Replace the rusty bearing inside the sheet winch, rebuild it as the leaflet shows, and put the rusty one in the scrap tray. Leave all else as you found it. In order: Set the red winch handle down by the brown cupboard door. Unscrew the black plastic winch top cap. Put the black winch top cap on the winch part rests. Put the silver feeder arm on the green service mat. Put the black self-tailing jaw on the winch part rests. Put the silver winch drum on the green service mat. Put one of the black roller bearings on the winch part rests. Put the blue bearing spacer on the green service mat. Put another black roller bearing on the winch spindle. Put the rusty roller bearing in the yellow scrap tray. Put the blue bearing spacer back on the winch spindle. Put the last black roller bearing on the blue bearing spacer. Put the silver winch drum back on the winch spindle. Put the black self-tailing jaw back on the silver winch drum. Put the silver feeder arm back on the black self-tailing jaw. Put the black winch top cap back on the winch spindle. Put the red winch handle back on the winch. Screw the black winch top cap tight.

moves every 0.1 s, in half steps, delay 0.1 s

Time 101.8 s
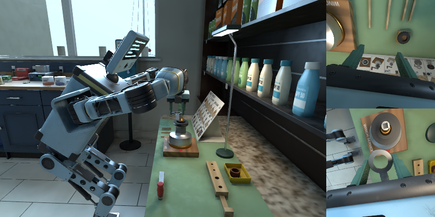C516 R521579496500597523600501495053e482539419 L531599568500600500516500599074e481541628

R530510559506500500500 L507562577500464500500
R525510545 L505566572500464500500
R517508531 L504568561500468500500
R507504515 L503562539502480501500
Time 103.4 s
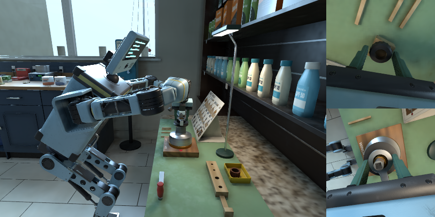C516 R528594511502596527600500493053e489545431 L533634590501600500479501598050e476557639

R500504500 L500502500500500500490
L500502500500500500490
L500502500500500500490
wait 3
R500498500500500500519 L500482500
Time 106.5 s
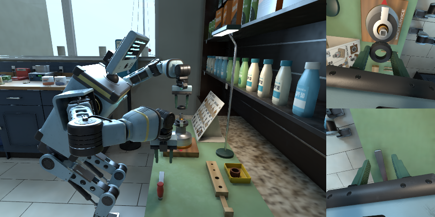C516 R501620437501599515600500496050e445559379 L528579520500600500401500514049e489524590

R493554478 L498510457e503506461
R498530493 L499504478
R501510498
hold
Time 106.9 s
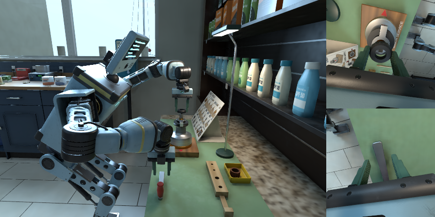C516 R499629432500599513600500496050e441562377 L527581512500600500400500509049e490525581

hold
R499522504 L499518502
R498544506 L501534504
R499548502 L501540504
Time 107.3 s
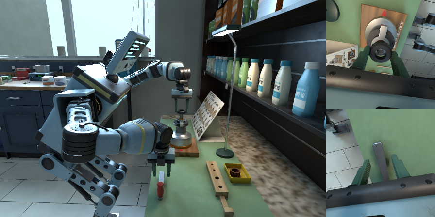C516 R499632433500599513600500496050e441563378 L527583513501600500400501509049e490526581

R500538500500502500460 L499534502499500502500
R500522500501502498460 L500526500
R500510500501500498460 L500518500
R500502500500500500467 L500508500
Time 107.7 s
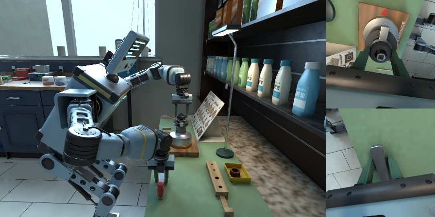C516 R499639433501599513600500495026e442565378 L527590513499600499400500509049e492529582

hold
hold
L500504500
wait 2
L502504501500510500500
L502504501500528500500
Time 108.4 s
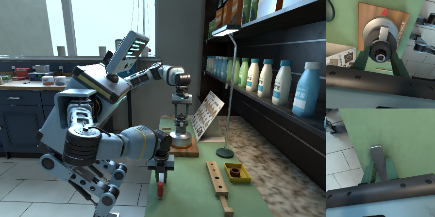C516 R499639433501599513600500495022e442565378 L527590513500600500400500509049e492530582

L502504501501560498500e504508501
L502504501501590498500
L502504501501606498500e508518503
L502504501501608498500
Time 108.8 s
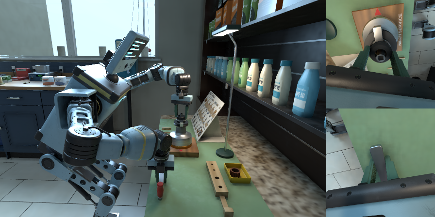C516 R499639433501599513600500495022e442565378 L527590513500600500412500548049e493532583

L502504501499608497500e507518505
L502504501498608499500
L502504501498610499500e504514506
L501504503498610499500
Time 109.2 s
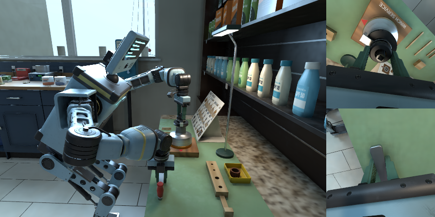C516 R499639433501599513600500495022e442565378 L527590513499600500474499596049e495536583

L501504503498608499500
L501504503498608499500e504514506
L501504503498608499500
L501504503498608499500
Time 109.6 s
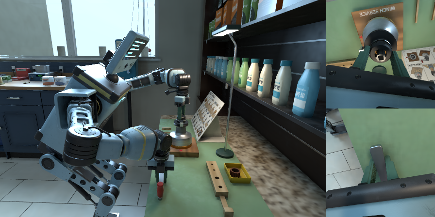C516 R499639433501599513600500495022e442565378 L527590513500600501551499586049e495538583

L501504503498608499500e505516504
L501504503500608500500
L501504503500610500500e504514501
L501504503500610500500
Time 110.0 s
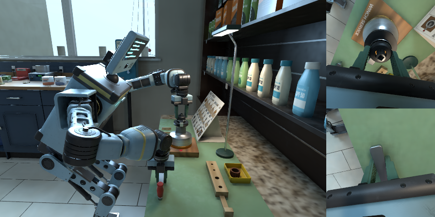C516 R499639433501599513600500495022e442565378 L527590513500600500597500523049e496542584

L501504503500608500500e502508501
L501504503500608500500
L501504503500608500500
L503504503500608500500e501508503
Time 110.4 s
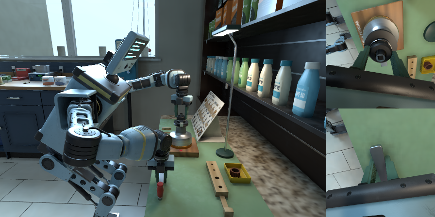C516 R499639433501599513600500495022e442566378 L527590513500600500584500446049e497544584

L503504503500608500500
L503504503498604499500
L503504503498580499500
L503504503498552499500
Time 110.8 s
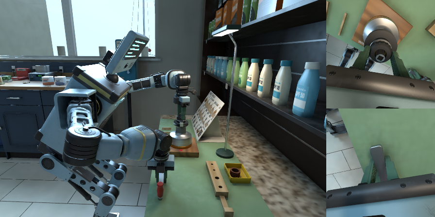C516 R499639433501599513600500495022e442565378 L527590513499600500521500402049e497546583

L503504503498538499500e501500504
L503504503498536499500
L503504503498536499500
L503504503498542499500
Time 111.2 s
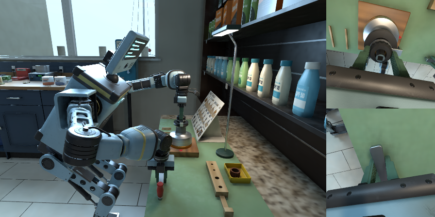C516 R499639433501599513600500495022e442565378 L527590513500600500491500400049e497546583

L503504503498566499500
L503504503498590499500e501504503
L503504503498588499500
L503504503498570499500
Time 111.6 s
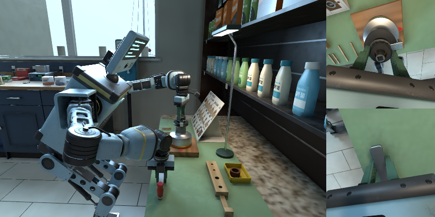C516 R499639433501599513600500495022e442565378 L527590513500600501443500418049e498547583

L501504503498540499500
hold
L501504503500504500500
hold
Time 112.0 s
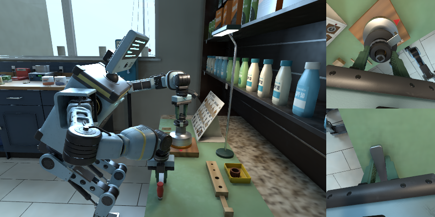C516 R499639433501599513600500495022e442565378 L527590513500600500420500440049e498548584

hold
L500500500
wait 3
L502502501499464502514
L501504503499428502506
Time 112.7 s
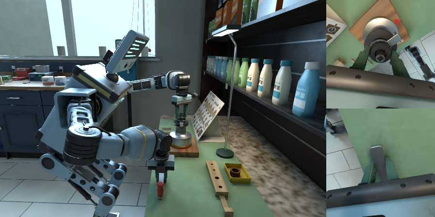C516 R499639433501599513600500495022e442565378 L527590513500600500419500441049e498548584

L501504503500408500500e500492500
L500502500502398501500
L498498499502392501500
L500500500500390500500e500494500
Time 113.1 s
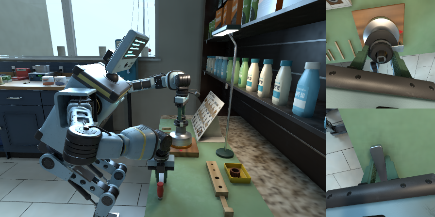C516 R499639433501599513600500495022e442564378 L527591513500600500471500404055e498547584

L500500500500390500500
L500500500500390500500e497488501
L501498498500390500500
L500500500499390502500
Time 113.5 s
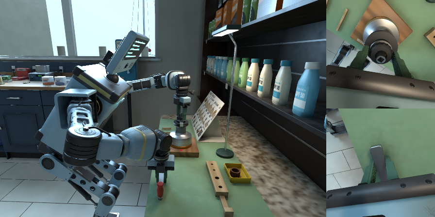C516 R499639433501599513600500495022e442565378 L527591513500600500550500413055e497546584

L500504500499390502500e497494501
L500500500500392500500
L500498500502392501500e496486499
L500500500501390503500
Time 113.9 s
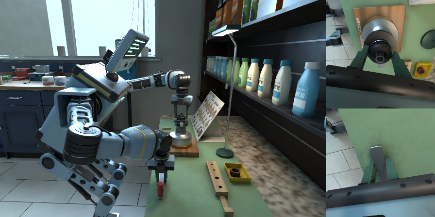C516 R499639433501599513600500495022e442564378 L527591513500600500597500477055e497544584

L500500500500390500500
L500500500500390500500e497488501
L500500500500392500500
L500500500499392502500e496484499
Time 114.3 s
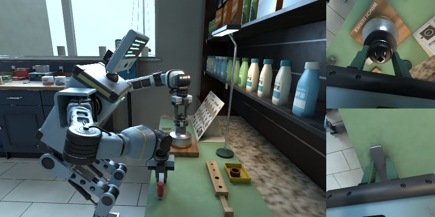C516 R499639433501599513600500495022e442564378 L527591513500600500583500556055e496542584

L500502500499390502500
L500498500500390500500
L500498500500390500500e496484499
L500500500500392500500
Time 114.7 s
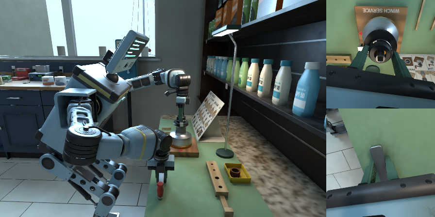C516 R499639433501599513600500495022e442565378 L527591513500600500516500599055e496539584

L500500500500392500500e494482498
L498500499499390502500
L500498500499390502500
L501500498500398500500e495484496
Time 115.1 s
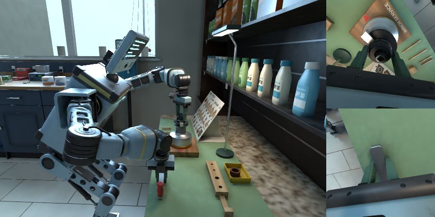C516 R499639433501599513600500495022e442565378 L527591513500600500439500579055e495536584

L500500500500432500500
L500500500500472500460
L502502501500502500460
L500500500500526500460
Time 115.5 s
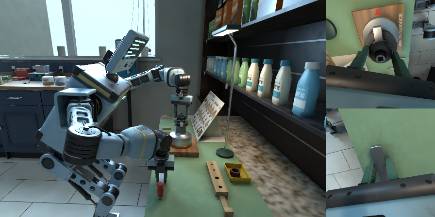C516 R499639433501599513600500495022e442565378 L527591513500600500408500540055e494534583

L500500500500562500490e502506501
L500500500500594500490
L500500500500610500490
L500500500500612500500e505518504
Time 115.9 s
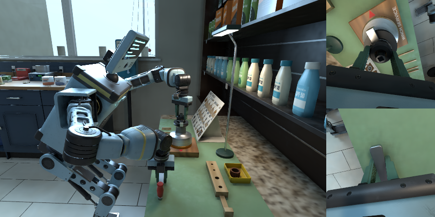C516 R499639433501599513600500495022e442565378 L527591513500600500432500573049e495535583

L500500500498612499500
L499500502498612499500e502510505
L499500502498612499500
L499500502498610499500
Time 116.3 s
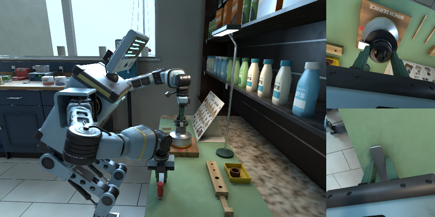C516 R499639433501599513600500495022e442565378 L527591513500600500499500600049e496539583

L499500502498610499500e503510503
L499500502498612499500
L499500502498612499500
L501500503500612500500e501510503
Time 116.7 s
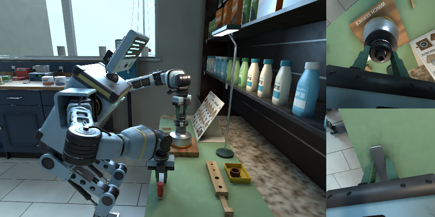C516 R499639433501599513600500495022e442565378 L527591513500600500580500560049e496542584

L501500503500612500500
L501500503500610500500
L501500504500610500500e503510503
L501502503498612499500
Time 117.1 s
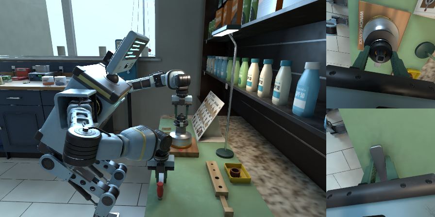C516 R499639433501599513600500495022e442565378 L527591513500600500600500492049e497545584

L501502503498612499500e503504503
L501502503500612500500
L503502503499612497500
L503502503499612497500e501506503
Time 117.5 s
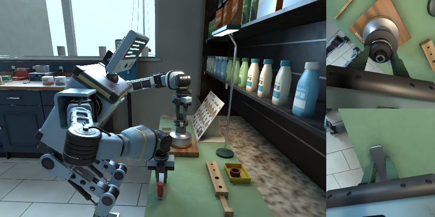C516 R499639433501599513600500495022e442565378 L527591513499600500561501421049e497546583

L503502503499610497500
L503502503498610499500
L503502503498612499500e502506501
L501502503498608499500
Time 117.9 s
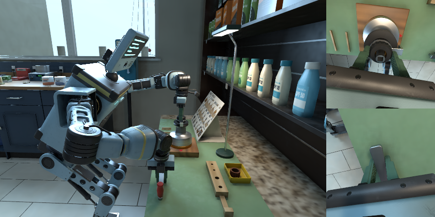C516 R499639433501599513600500495022e442564378 L527591513500600501472500404049e498548583

L502502501498592499500
L502502501498570499500
L502502501498540499500
hold
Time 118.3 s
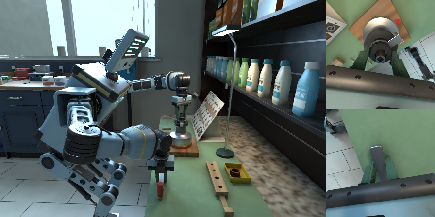C516 R499639433501599513600500495022e442564378 L527591513500600501418500443049e498549583

hold
hold
L502500501500464500514
L502500501499428502506
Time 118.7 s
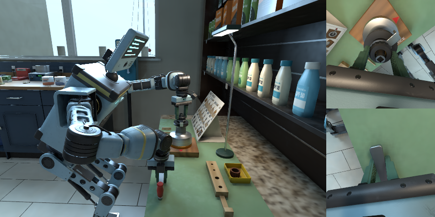C516 R499639433501599513600500495022e442564378 L527591513500600500414500449049e498549583

L502502501497404501500e501498504
L500500500500394500500
L498498499500390500500
L501498498500388500500e497488501
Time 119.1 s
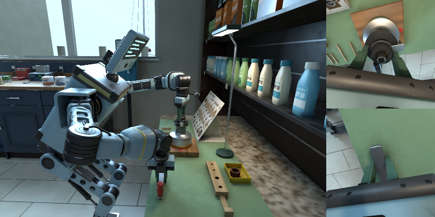C516 R499639433501599513600500495022e442565378 L527592513500600500463500407055e498549584

L500502500500388500500
L500500500500390500500
L500502500501390503500
L500500500501388503500e498490499
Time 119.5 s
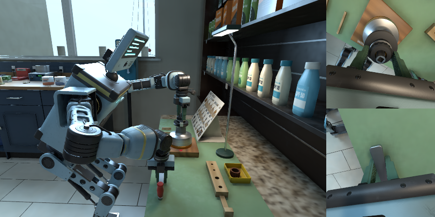C516 R499639433501599513600500495022e442564378 L527591513500600500534500406055e498548584

L498500499500388500500
L500500500500388500500
L500500500500388500500e500494500
L500500500499390502500
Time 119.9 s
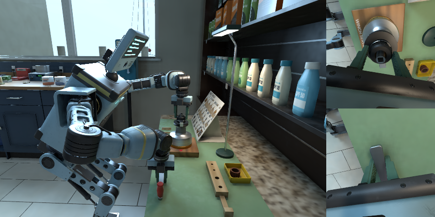C516 R499639433501599513600500495022e442564378 L527591513500600500596500472055e497547584

L500498500499390502500e498488499
L500498500500388500500
L500500500502388501500
L500504500501388503500e496488499
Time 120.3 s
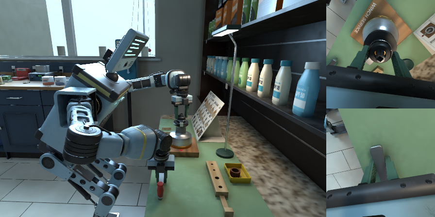C516 R499639433501599513600500495022e442564378 L527591513500600500585500552055e497544584

L500500500500388500500
L500498500500388500500
L500498500499390502500
L500500500499390502500e498490499
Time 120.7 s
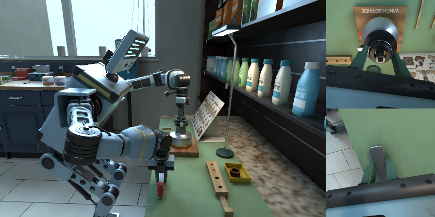C516 R499639433501599513600500495022e442565378 L527591513500600500518500598055e496542584

L500500500500388500500
L500500500500388500500e496482499
L500502500500388500500
L500500500500396500500
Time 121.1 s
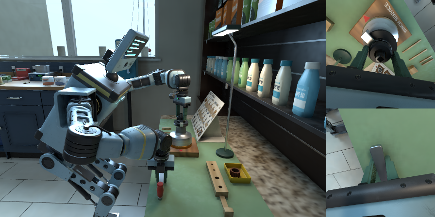C516 R499639433501599513600500495022e442564378 L527591513500600500439500580055e496540584

L500500500500432500500
L500498500500472500460
L500500500500502500460
L500500500500526500460
